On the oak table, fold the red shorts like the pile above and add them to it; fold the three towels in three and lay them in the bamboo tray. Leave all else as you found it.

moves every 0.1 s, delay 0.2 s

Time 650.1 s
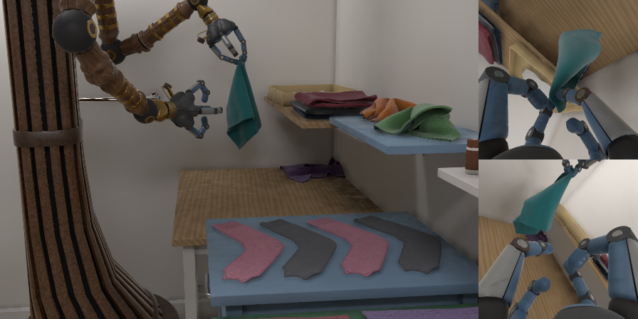C512 R475554730572507569569500427037t500473677i534500632m500530679r466500633e396489601 L500512794557582496418557499003t500508677i534500632m501485680r466500632e369502815

hold
hold
hold
hold
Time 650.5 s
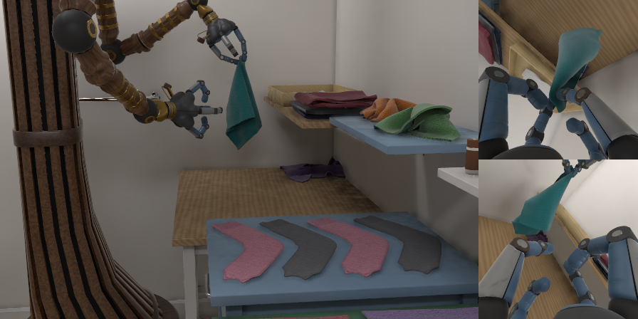C512 R475554730572507569569500427037t500473677i534500632m500530679r466500633e396489601 L500512794557582496418557499003t500508677i534500632m501485680r466500632e369502816

hold
hold
hold
hold
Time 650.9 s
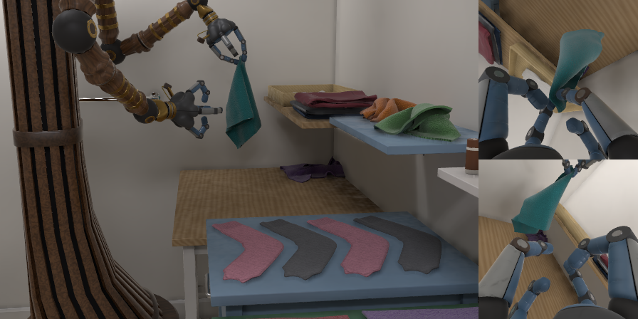C512 R475554730572507569569500427037t500473677i534500632m500530679r466500633e396489601 L500512794557582496418557499003t500508677i534500632m501485680r466500632e369502816

hold
hold
hold
hold
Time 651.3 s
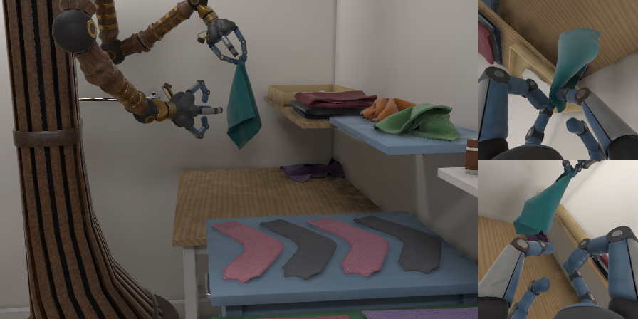C512 R475554730572507569569500427037t500473677i534500632m500530679r466500633e396489601 L500512794557582496418557499003t500508677i534500632m501485680r466500632e369502816

hold
hold
hold
hold
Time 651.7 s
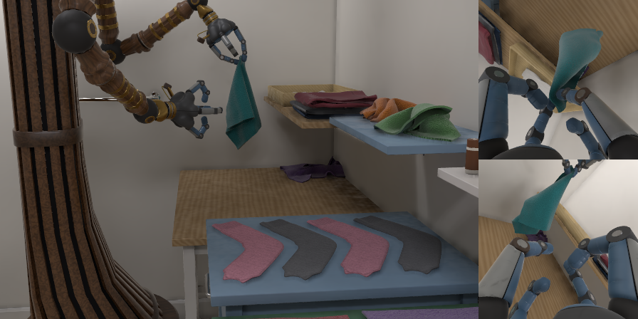C512 R475554730572507569569500427037t500473677i534500632m500530679r466500633e396489601 L500512794557582496418557499003t500508677i534500632m501485680r466500632e369502816

hold
L498505499499499500500
L497511498498498500500
L496515497498497500500e490497505
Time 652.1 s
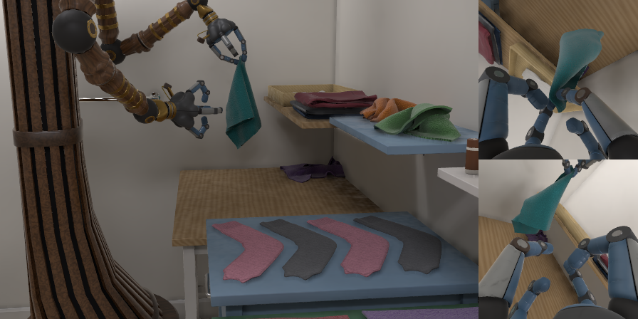C512 R475554730572507569569500427037t500473677i534500632m500530679r466500633e396489601 L500513794557582496418557499003t500508677i534500632m501485680r466500632e368502815

L495517497498497500500e490497507
L495519497497497500500
L496520497497497500500
L496518498498497500500
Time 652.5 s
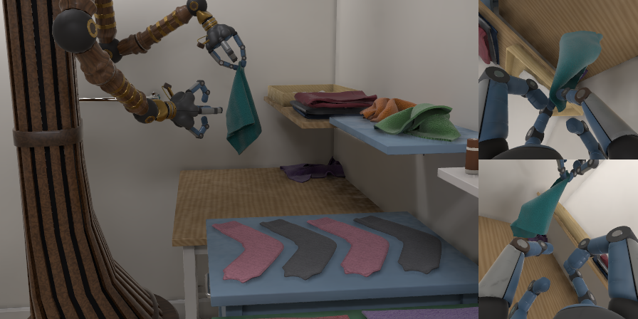C512 R475554730572507569569500427037t500473677i534500632m500530679r466500633e396489601 L498520793557582496418557493003t500508677i534500632m501485680r466500632e364501818

L496518497498497500500
L496516497498497500500
L496512498498497500500
L497507499
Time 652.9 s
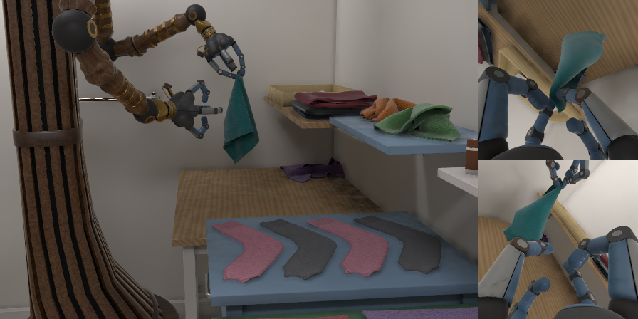C512 R475554730572507569569500427037t500473677i534500632m500530679r466500633e396489601 L497528792557582496418556487003t500508677i534500632m501485680r466500632e360501818

hold
hold
hold
hold
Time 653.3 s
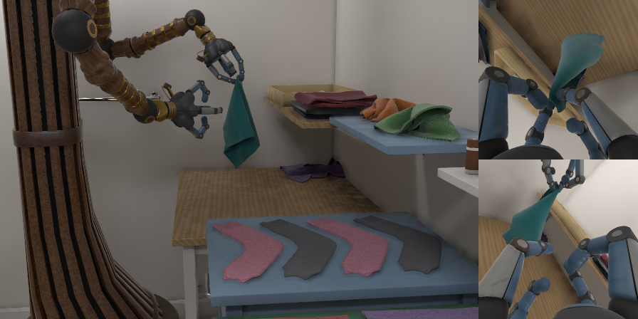C512 R475554730572507569569500427037t500473677i534500632m500530679r466500633e396489601 L497531791557582496418556485003t500508677i534500632m501485680r466500632e359501818

hold
L499498500
Le502499502
L499499501
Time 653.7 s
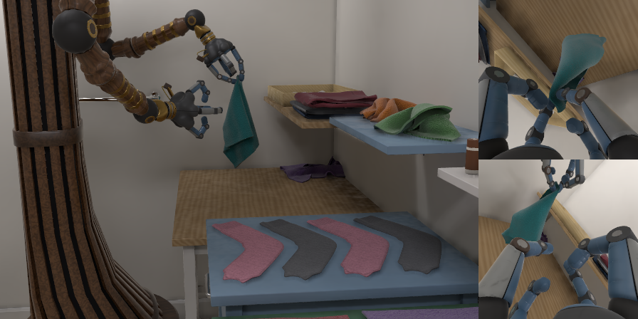C512 R475554730572507569569500427037t500473677i534500632m500530679r466500633e396489601 L497531791557582496418556485003t500508677i534500632m501485680r466500632e359501818

hold
hold
hold
Le500502494
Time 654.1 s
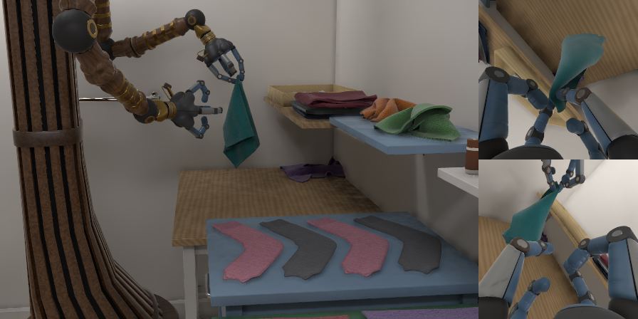C512 R475554730572507569569500427037t500473677i534500632m500530679r466500633e396489601 L497531792557582496418556485003t500508677i534500632m501485680r466500632e359500819

Le499505485
Le499507479
Le499507478
Le500506479
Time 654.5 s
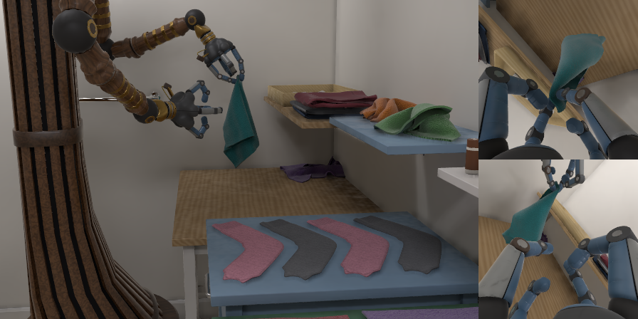C512 R475554730572507569569500427037t500473677i534500632m500530679r466500633e396489601 L497531792557582496418556485003t500508677i534500632m501485680r466500632e358502814

Le501506480
Le501505481
Le501504482
Le501503483
